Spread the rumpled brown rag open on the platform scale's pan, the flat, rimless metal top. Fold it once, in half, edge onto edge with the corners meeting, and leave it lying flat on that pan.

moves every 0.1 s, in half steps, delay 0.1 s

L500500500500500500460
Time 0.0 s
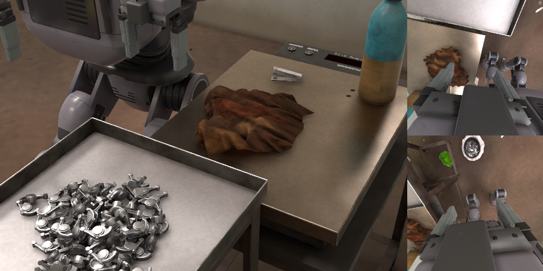C536 R399617489500600500417500555094e354574544 L477616471500600501416499554094e539571507

L507500505500490500460
L520502510500474500460
L530504517500460500500
L537506521500450500460
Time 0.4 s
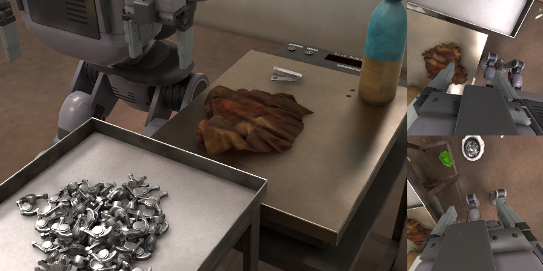C536 R399617489500600500417500555094e354574544 L481616473500600501408499540062e542573510

L541504523500444500460
L541504523500444500460
L541504523500444500488
L541504524500444498500
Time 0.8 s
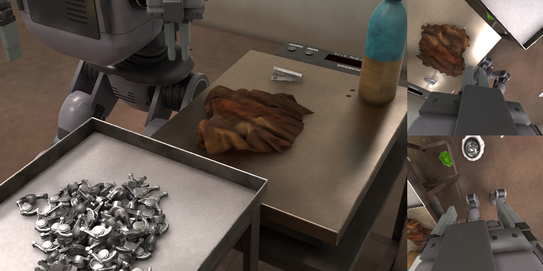C536 R399618489500600500417500555094e354574544 L490617478499600500400499499012e547575521

L541504524500444498500e505484568
L541504523500444500500e501482569
L541504523500446500500
L541506523500446500500e499496559
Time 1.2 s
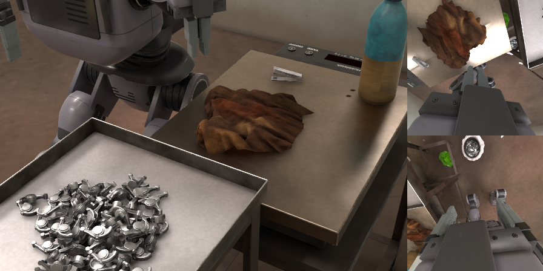C536 R399617489500600500417500555094e354574544 L498618482500600500407499463012e548573532

L539504523500446500500e507514547
L541504524500444500500e514530538
L539504523502448500500e513528534
L534504518502456500500e509526527
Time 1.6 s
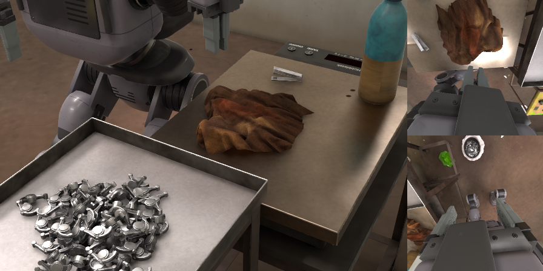C536 R399617489500600500417500555094e354574544 L507619487500600500433500426012e550577545

L521502512500470498500e509524515
L509502504500486498500
hold
L500500500
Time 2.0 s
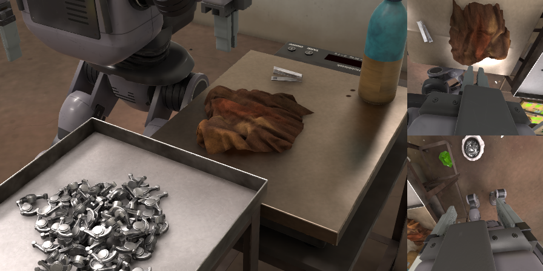C536 R399617489500600500417500555094e354574544 L510620489500600500444500417012e551580546

hold
L502510502
L505526503498500502500
L510554508498498502500e509528525
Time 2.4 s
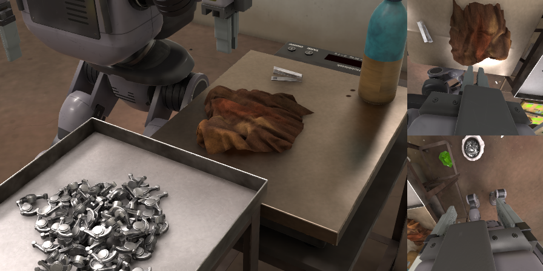C536 R399618489500600500417500555094e354574544 L511622489500600500443500418012e552581548

L517582513496496503500e514554528
L517594513e514560530
L512590510496498501500e511558522
L507582507498498500500e507544517
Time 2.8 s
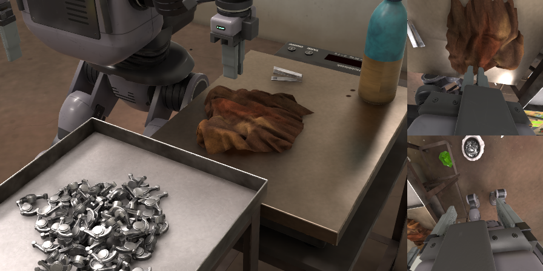C536 R399618489500600500417500555094e354574544 L514641492498600498445497416012e554592553

L502572502e504520507
L502560500e500504500
L500548500e502502502
L500530502e500502498
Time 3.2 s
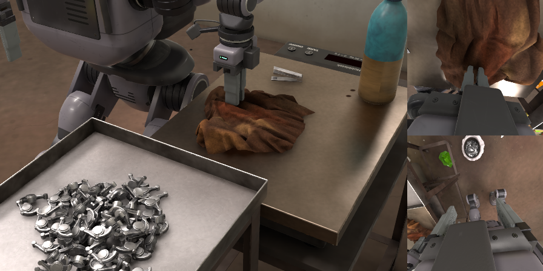C536 R399617489500600500417500555094e354574544 L514654492498600497446497416012e555595554

L500512500e500500498
L500502500e500502500
hold
hold
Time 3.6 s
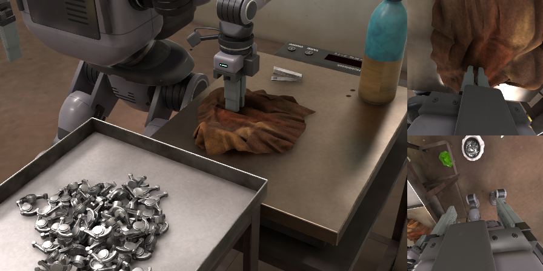C536 R399617489500600500417500555094e354574544 L514656492498600497446497416012e555595554

L500502500
L500508500
L500512500
L500512500
L500512500
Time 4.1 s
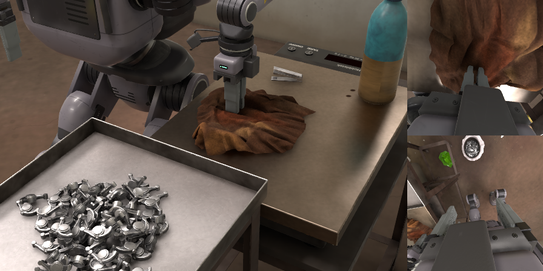C536 R399617489500600500417500555094e354574544 L514657492498600497446497416012e555595554

L500512500
L500512500
L500500500
hold
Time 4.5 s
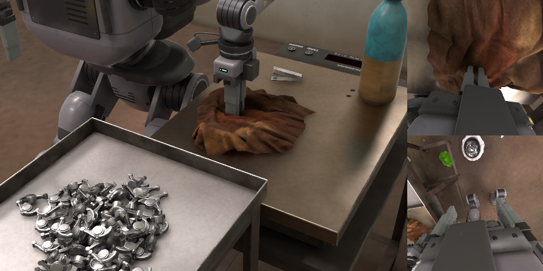C536 R399617489500600500417500555094e354574544 L514658492498600497446497416012e555595554

hold
hold
hold
hold
L500504500
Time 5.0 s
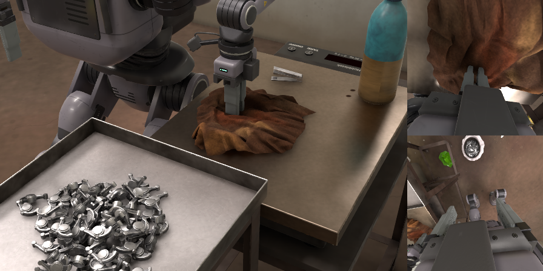C536 R399617489500600500417500555094e354574544 L514658492498600497446497416012e555595554

L500506500500500500540
L500506498500500500540
L497506494500500500540
L491504487500500500540
L488504478500500500540
L485504476500500500540
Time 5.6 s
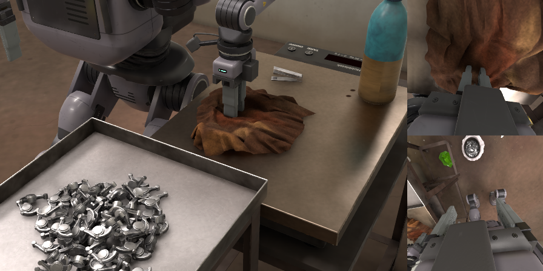C536 R399617489500600500417500555094e354574544 L513658491498600497446497416034e555595551

L485504474498500500540
L485504474498500500529
L486506478
L489504484
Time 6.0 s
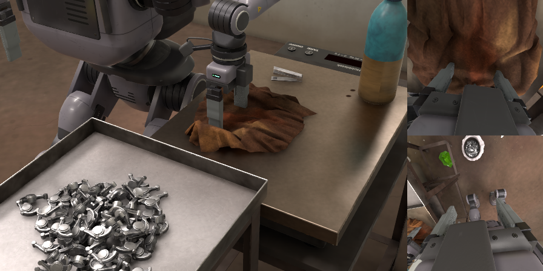C536 R399617489500600500417500555094e354574544 L510658486499600498446498416094e556595543

hold
hold
hold
L502492498
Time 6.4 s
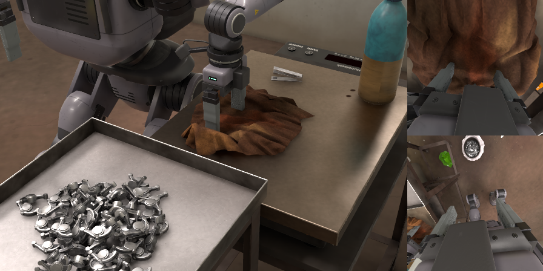C536 R399617489500600500417500555094e354574544 L509658484499600498446498416094e556595540

L502474500498500502490e500508508
L499446506501500504490e500508512
L498430519503500506490e500504520
L495446550509500517500e495508550
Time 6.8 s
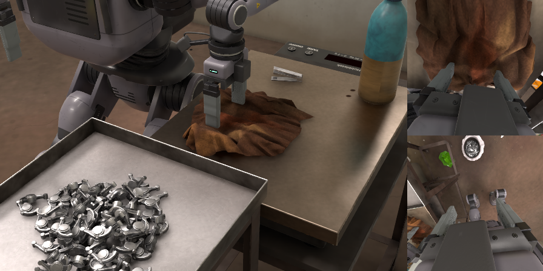C536 R399617489500600500417500555094e354574544 L509652485498600498446497416094e556596542

L491476581518500527500e492514583
L491506589518500529460e486524593
L493526577517500525460
L495544546511500516460
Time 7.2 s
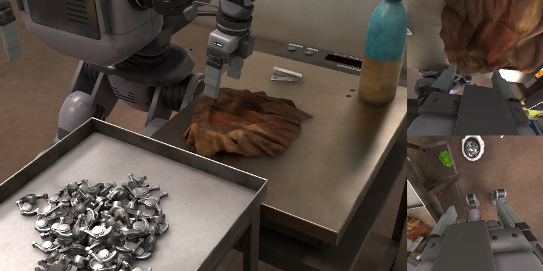C536 R399617489500600500417500555094e354574544 L508646499482598507447496416084e555599557

L497554517
L499548504
L500536502500500500530e500512500
L500518498e502508498
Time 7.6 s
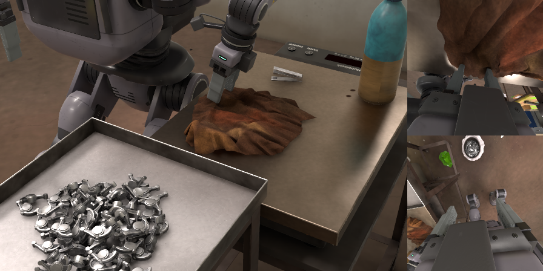C536 R399617489500600500417500555094e354574544 L507657505475596512447497415044e553602563

L498508492e502500491
L493508485e506500478
L488508482e509504472
L485508476e508504466
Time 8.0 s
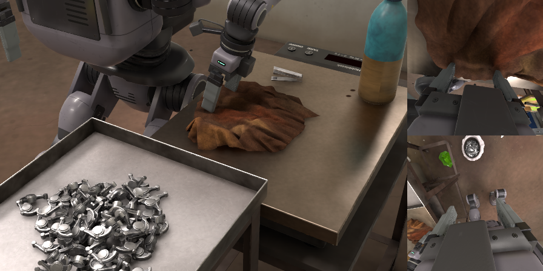C536 R399617489500600500417500555094e354574544 L506657503476596513447498415094e555602559

L482506473
L482506471
L485504474
L488504482
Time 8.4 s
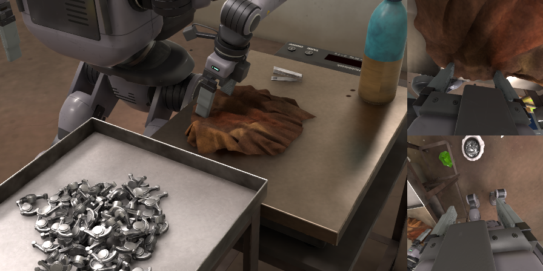C536 R399617489500600500417500555094e355575544 L503657499476596514447499415094e556602552

hold
hold
hold
L499494496
L499478496496500501490
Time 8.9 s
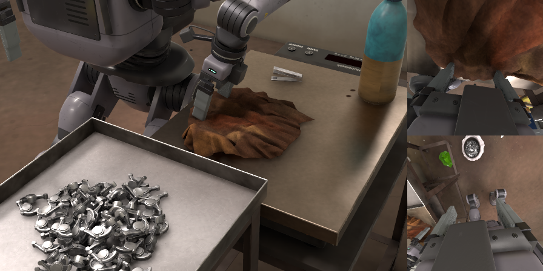C536 R399617489500600500417500555094e355575545 L502657497476596513447498415094e556602550

L499450494496500499490e502504500
L497434486495500495490e502498479
L493448454488500482500e506488438
L490476429482500471500e504484404
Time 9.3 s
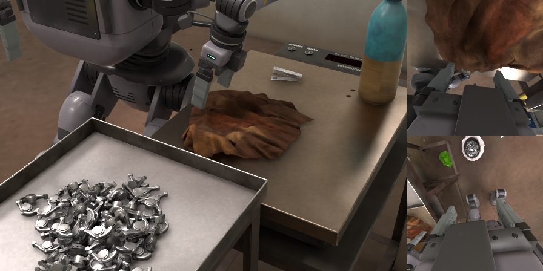C536 R399617489500600500417500555094e354575544 L502647494479597509447496415092e557601544

L488510429482500471460
L491536445485500476460
L496550470491500487460
L500552490
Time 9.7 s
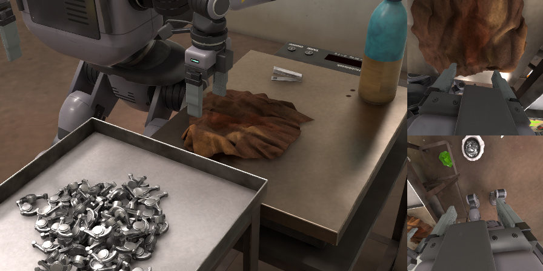C536 R399617489500600500417500555094e354574544 L499650481498600498446497416082e556599528

L500546500498500500460
L500532500498500500540
L500518498500500500540
L497506496500500500540
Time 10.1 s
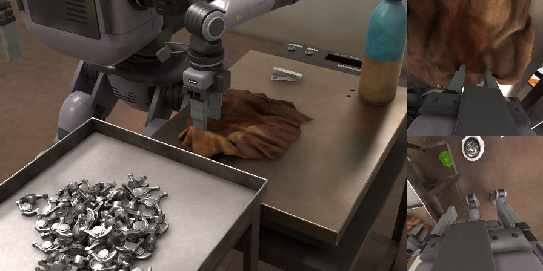C536 R399617489500600500417500555094e354574544 L499658481498600497446496416044e556598528

L494506489500500500540
L493504483500500500540
L493506485500500500535
L491504483
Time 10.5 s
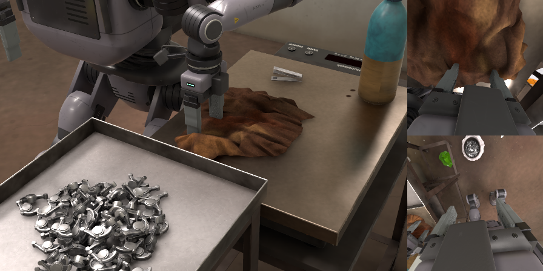C536 R399618489500600500417500555094e354574544 L498658479499600498446497416074e556598525

L490504482
L490504482
hold
L497504494
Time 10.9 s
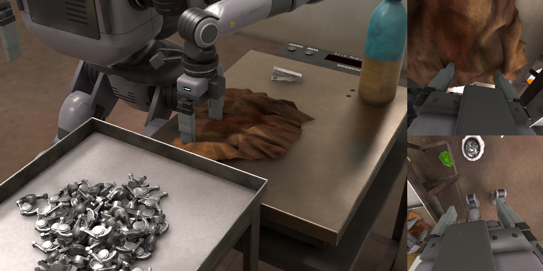C536 R399617489500600500417500555094e354574544 L497658475499600498446498416094e554599520

L499504496
hold
hold
hold
L500488498
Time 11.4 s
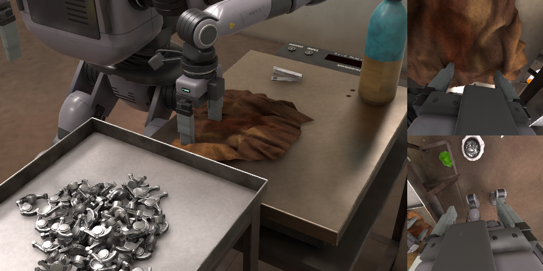C536 R399617489500600500417500555094e354574544 L496658475499600498446498416094e554599520

L502468498498500502490e504508507
L511442494498500502490e502508508
L526428487500500500490e501504506
L553446471502500498500e502500512
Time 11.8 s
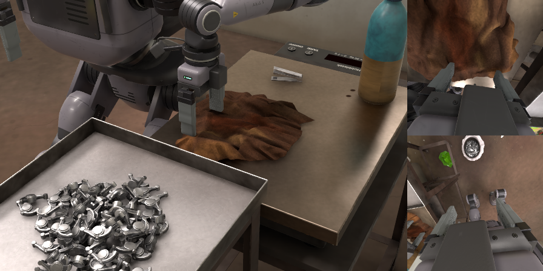C536 R399617489500600500417500555094e354574544 L499648473498600497446497416083e555600521

L579478458506500497460e503498514
L592496451506500497460e502498512
L592502451505500495460
L587512454505500495460
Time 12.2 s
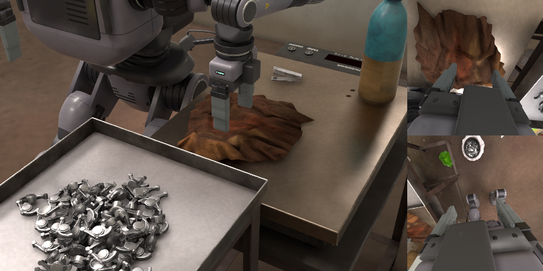C536 R399617489500600500417500555094e354574544 L517645463500600501446501416052e555600523

L574528461504500497460
L546546475502500498500
L518558490
L504556497
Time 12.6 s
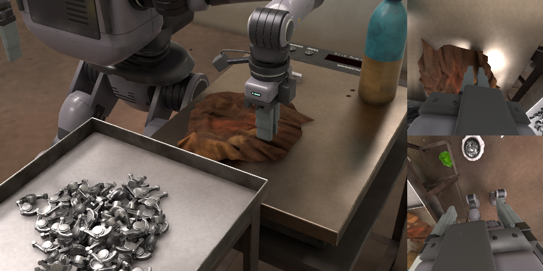C536 R399617489500600500417500555094e354574544 L527652458502600503446503416012e555599523

L500540500500500500540
L500522502500500500540
L503508504500500500540
L507504513500500500540
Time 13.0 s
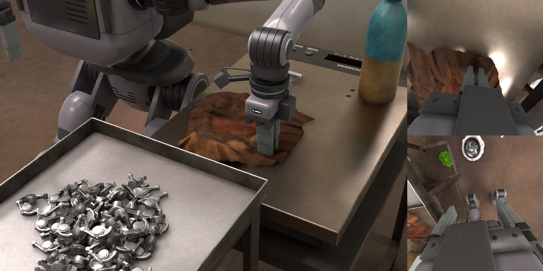C536 R399617489500600500417500555094e354574544 L528658458502600503446503416012e555599523

L512504522500500500540
L515504526502500500540e505504527
L515504526502500500532e505504527
L515504524e503496526
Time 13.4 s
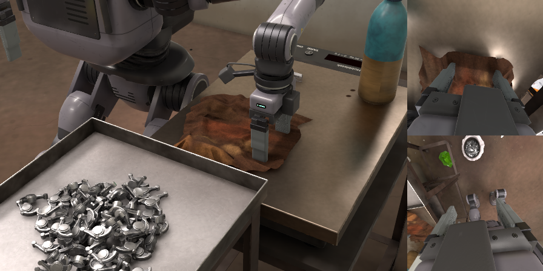C536 R399617489500600500417500555094e354574544 L530658462501600502446503416094e556599527

L515504524
L509504517
hold
L503504504
